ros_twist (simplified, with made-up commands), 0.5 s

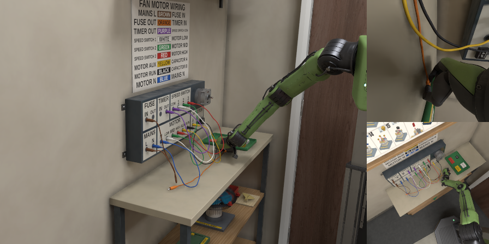R -79 -752 3, -76 -26 -60, 30 -95 2, 1, tips 17 36 107, 18 59 109, 7 44 74, -10 40 66. Base. Camera 1422 386 647, -69 -67 -25, -70 71 2

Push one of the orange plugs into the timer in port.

twist: {linear: {x: 0.000, y: -0.001, z: 0.032}, angular: {x: -0.06, y: 0.02, z: 0.02}}
gripper: {position: 0.000}
thumb: {thumb_x: 0.000, thumb_y: 0.011, thumb_z: -0.009}
index: {index_x: 0.002, index_y: -0.008, index_z: -0.008}
middle: {middle_x: 0.000, middle_y: 0.000, middle_z: -0.007}
ring: {ring_x: 0.000, ring_y: 0.000, ring_z: -0.009}
cmd_vel: {linear: {x: 0.000, y: 0.000}, angular: {z: 0.000}}
